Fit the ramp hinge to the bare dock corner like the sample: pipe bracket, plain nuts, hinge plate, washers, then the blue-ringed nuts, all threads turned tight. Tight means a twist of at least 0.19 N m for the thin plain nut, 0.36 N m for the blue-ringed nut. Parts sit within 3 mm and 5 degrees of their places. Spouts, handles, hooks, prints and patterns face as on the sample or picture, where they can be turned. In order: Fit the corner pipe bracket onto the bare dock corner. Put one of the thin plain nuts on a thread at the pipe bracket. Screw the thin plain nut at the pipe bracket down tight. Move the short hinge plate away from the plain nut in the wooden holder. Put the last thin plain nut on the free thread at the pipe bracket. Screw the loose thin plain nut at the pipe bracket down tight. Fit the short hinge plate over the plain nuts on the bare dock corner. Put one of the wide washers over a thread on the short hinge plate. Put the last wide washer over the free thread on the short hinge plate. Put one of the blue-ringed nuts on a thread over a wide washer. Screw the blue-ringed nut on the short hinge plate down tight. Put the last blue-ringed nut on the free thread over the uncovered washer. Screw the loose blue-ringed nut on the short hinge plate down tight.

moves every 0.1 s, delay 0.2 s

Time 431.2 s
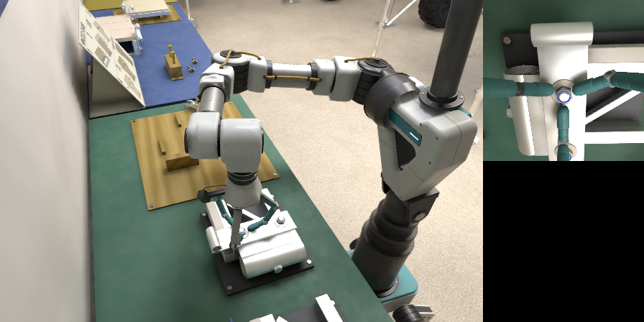C541 R501667372500600500498500600025t500481668i516509668m483509668e494606460

R501499499501426500500
R501499499500426501500
R502499500500426500500
R502499500500426500500
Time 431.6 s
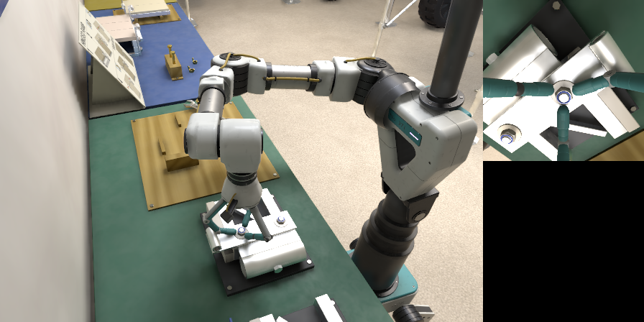C541 R501667371500600500421500561025t500481668i516509668m483509668e494607459

R501499500500426500500
R501499499500425500500
R501499499500425500500
R501500499500425500500
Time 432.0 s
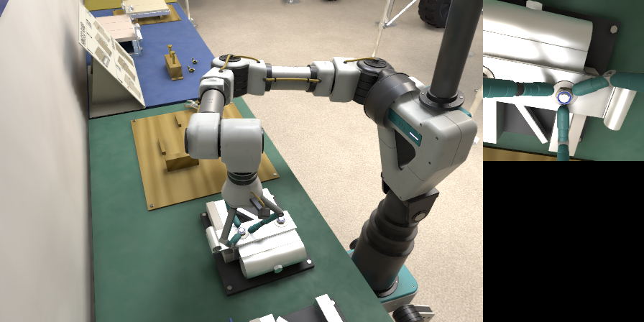C541 R501667372500600500403500477025t500481668i516509668m483509668e494608459

R501500499500439500500e500500501
R501500499500463500500
hold
R501499500
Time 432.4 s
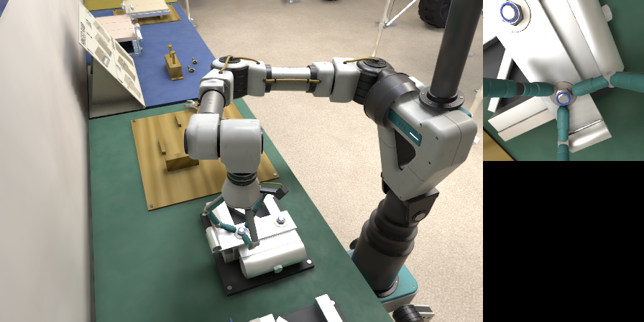C541 R501667371500600500444500417025t500481668i516509668m483509668e494608459

hold
hold
R502499500500503501500t500505500i495497500m505498500
R502499499500508501500
R501499499500521500500t500505500i495497500m505498500
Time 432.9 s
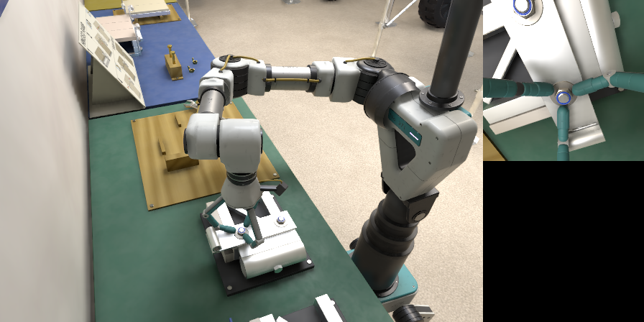C541 R501667372500600500447500415025t500481668i516509668m483509668e494608459

R501499499500535500500t500505500i500500499m500499500
R501499500500547500500t500504498i494497497m505497497
R501499500500552500500t500513491i483491489m516490489
R501499499500554500500t500521484i474486481m525484481
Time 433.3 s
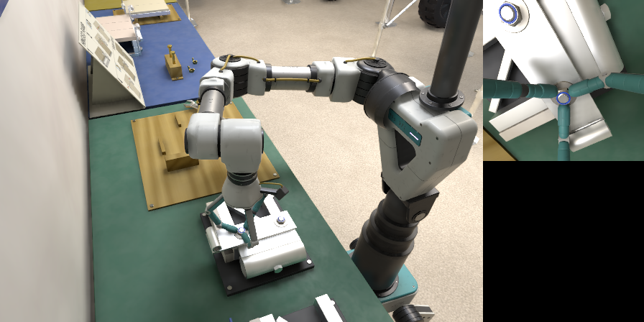C541 R501667372500600500425500433016t500487668i513507668m487508668e494608459

R501499500500555500500t500522483i471484477m528483478
R501499500500555500500t500519487
R501499500500555500500
R501499500500555500500
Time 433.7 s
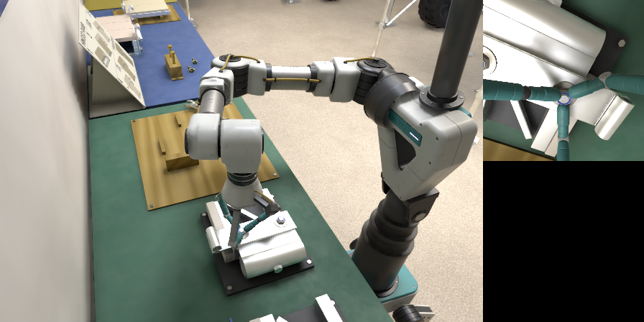C541 R501667371500600500400500492012t500490664i512507667m488507667e494608459

R501499500500555500500
R501498500500555500500t500518488i471483477m529485478e500496502
R501498501500555500500
R502498501500555500500
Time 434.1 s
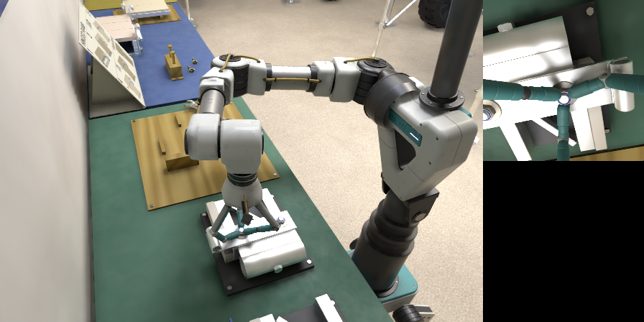C541 R501667371500600500417500555012t500490664i512507667m488507667e494607459

R502498501500555500500
R502498500500555500500
R502498500500555500500
R502498500500555501500
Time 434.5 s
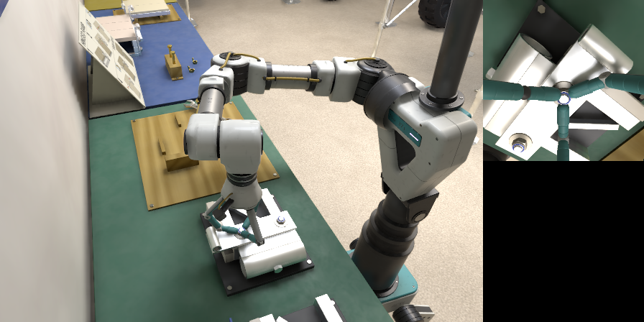C541 R501667371500600500468500595012t500490664i512507667m488507667e494606459

R502498500500555501500
R502498500500555501500t500518489i470484476m529486477
R501499500500485500500i469486477
R500499500
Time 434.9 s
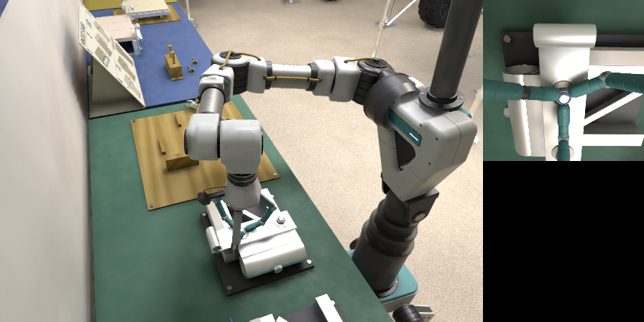C541 R501667371500600500532500595013t500489664i514505667m489508667e494605459

Ri466488476m526483479
Ri469486475m528486478
hold
R502499499500502500500
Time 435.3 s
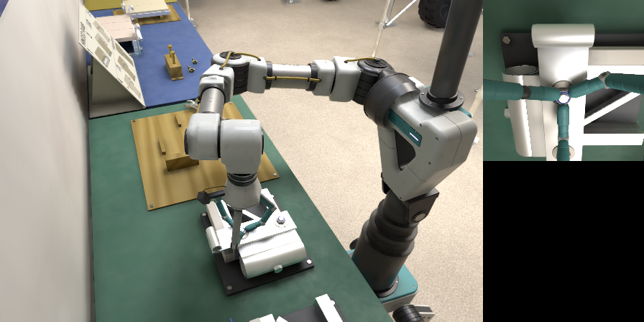C541 R501667372500600500513500599012t500489665i511506668m488506667e494606459

R502499499500509500500
R502499499500514500500
R502499499500518500500
R502499500500519500500
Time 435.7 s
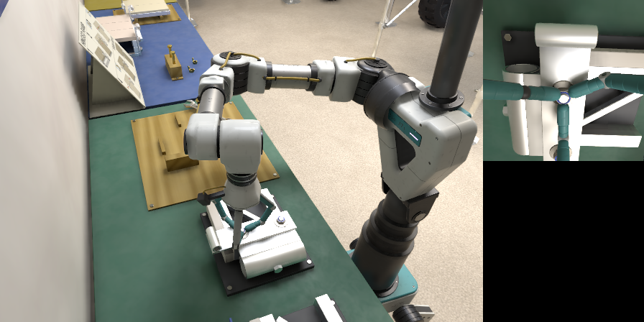C541 R501667372500600500518500598012t500489665i512506667m488507667e494606459

R502499500500520500500t500518490m529486477
R502499500500517501500
R501499500500511501500
Ri466488474m526483477
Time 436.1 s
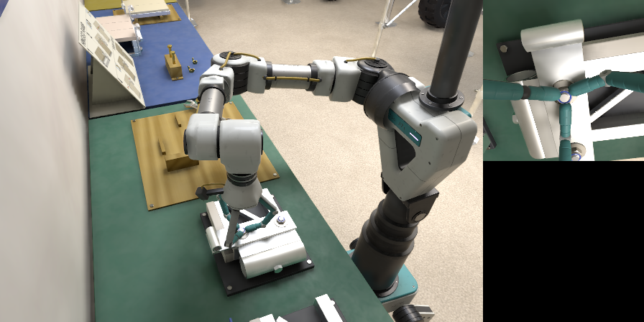C541 R501667371501600500539500592014t500489665i515505668m491509667e494606459

hold
hold
R501500501500506500500t500517491i464489474m525482478
R501500501500510500500
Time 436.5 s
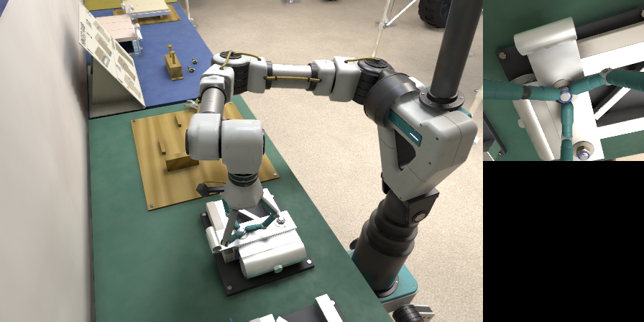C541 R501667371500600500544500590014t500489665i515505668m492510667e494605459

R501500501500514500500
R500500501500514500500i463490473m524481478
R500500501500515499500
R500500501500514499500i462492472m523480477
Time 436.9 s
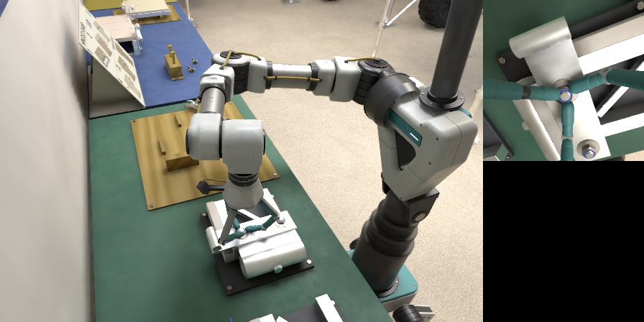C541 R501667371500600500555500584015t500489665i517504668m493511667e494605459

R500500501500511500500
hold
Rt500517492i461493472m522478478
hold
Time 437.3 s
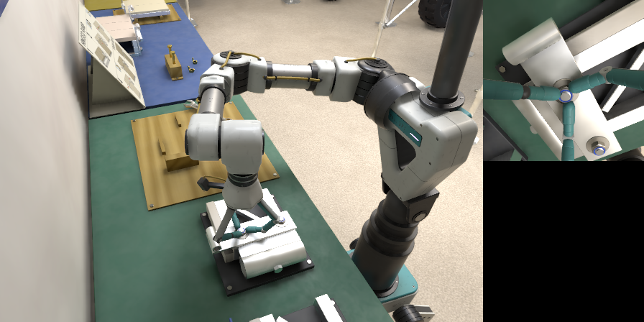C541 R501667371500600500564500577015t500489665i517504668m493512666e494605459

Ri461494471m522477477
R501499500500500500500
hold
Rt500516492i460495471m521476477
hold
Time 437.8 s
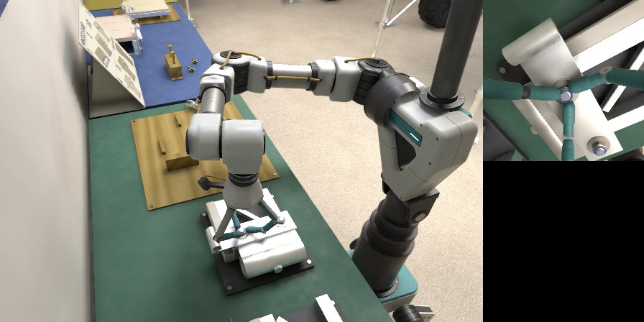C541 R501667371499600500564500577015t500489665i517504668m493511667e494605459

R501499499500500500500
Rm521475477
hold
hold
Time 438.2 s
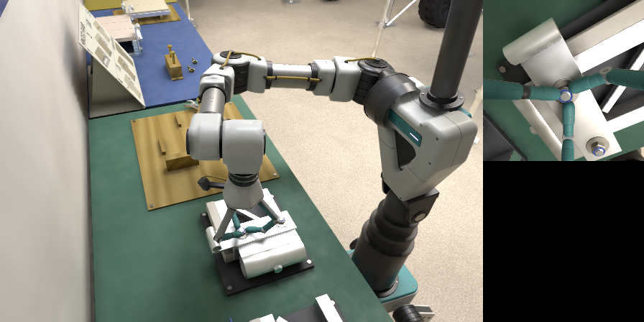C541 R501667371499600500562500578015t500489665i516504668m492511667e494605459

Ri461493472m522477478
R501499500500501499500t500508497i481494489m511489491
R501500501500500499500t500499500i499500500m501500500
R501500501500498499500i500501500m499500500
R500500501501496500500t500498500i501501500m498501500
Rt500497500i502502500m498502500
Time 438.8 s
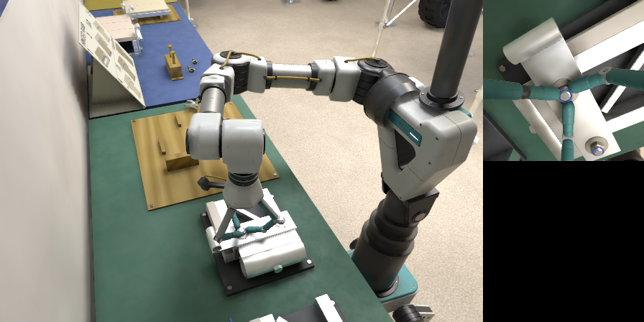C541 R501667371500600500562500579015t500488665i516504668m492511667e494605459

R501499500500498500500t500496500i504502500m497502500
Rt500492501i503504499m493501500
Rt500494502i501504500m493499501
R502498499i499503500m494498501
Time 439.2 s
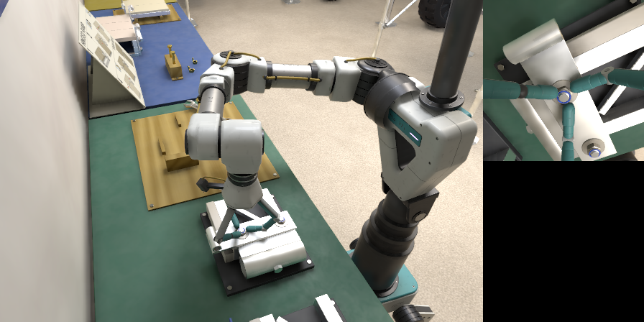C541 R501667372500600500559500581022t500484665i519506668m489513667e494606459

hold
Ri499501500
hold
hold
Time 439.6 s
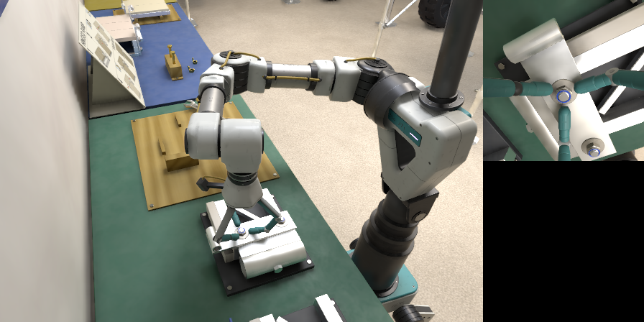C541 R501667371500600500559500581029t500479667i519510668m482511668e494605459

R501492500t500494501i504503500m495502500
R501485500t500492501i507504500m492504500
R501471499t500493500
R501460499
R501448499e505467497
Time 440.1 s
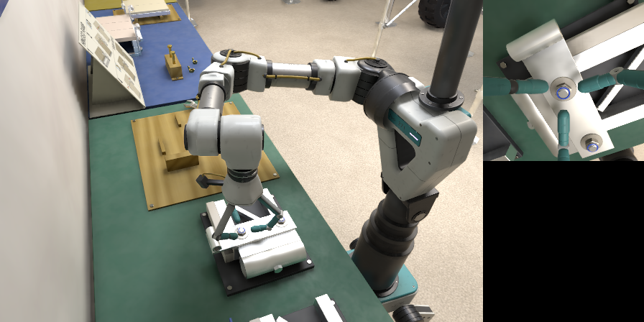C541 R501663372500600500559500581044t500472668i525514668m475514668e494603459

R501442500e508456498
R502441500e511450500
R502446499e512455499
R502458499e509470498
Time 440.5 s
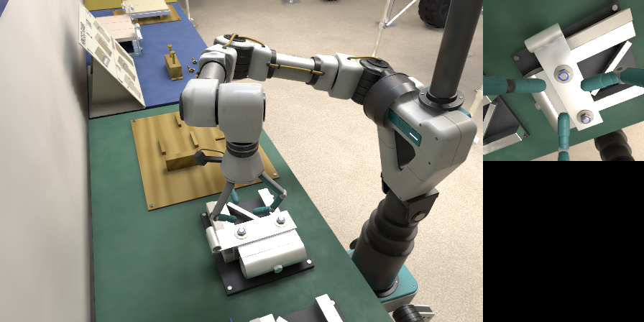C541 R501644372500600500559500581046t500471667i525514668m474515668e497589459

R501470499e506482498
R501484499
hold
hold
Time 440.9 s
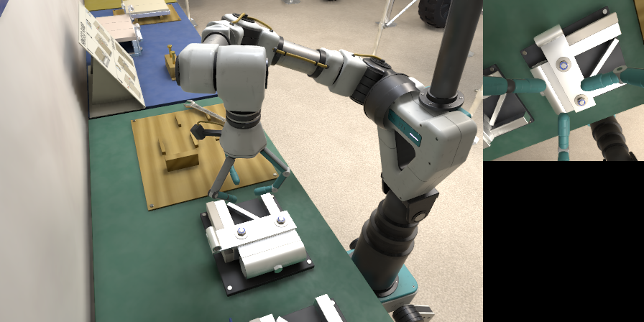C541 R501632371500600500559500581046t500471667i525514668m474515668e500581458

hold
hold
hold
hold
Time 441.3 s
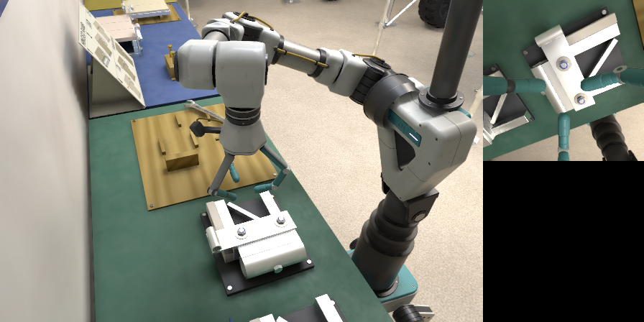C541 R501632371500600500559500581046t500471667i525514668m474515668e500580458

hold
hold
hold
hold
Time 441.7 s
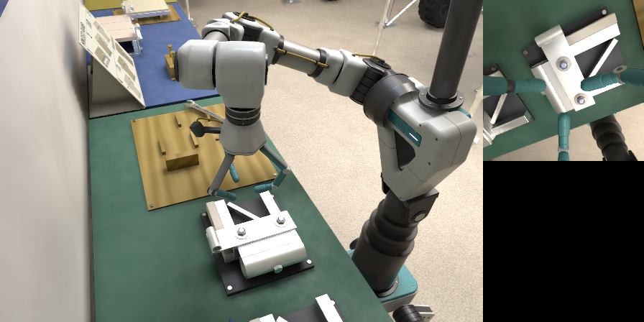C541 R501632371500600500559500581046t500471667i525514668m474515668e500580458

done
